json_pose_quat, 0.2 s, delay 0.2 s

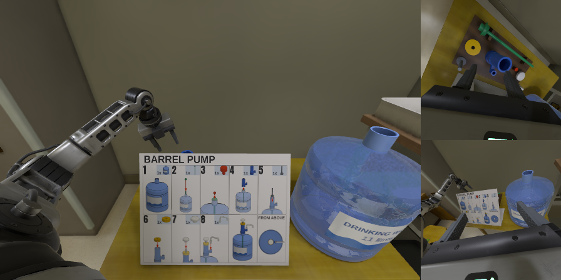R 321 -217 1003, 52 79 -33, 81 -58 -11, 110. L 463 490 755, 34 -2 -94, 76 -58 29, 60. Base. Head 34 32. Camera 114 51 1112, 70 48 -53, 57 -82 0
{"right": {"position": [0.321, -0.217, 1.003], "rotation": [0.302, -0.739, -0.346, -0.494], "gripper": 0.110}, "left": {"position": [0.463, 0.490, 0.755], "rotation": [0.088, 0.876, 0.451, 0.147], "gripper": 0.060}, "base": [0.000, 0.000, 0.000], "head": [0.602, 0.561]}

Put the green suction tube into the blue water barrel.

{"left": {"position": [0.473, 0.515, 0.714], "rotation": [0.119, 0.800, 0.573, 0.131], "gripper": 0.057}, "head": [0.599, 0.561]}
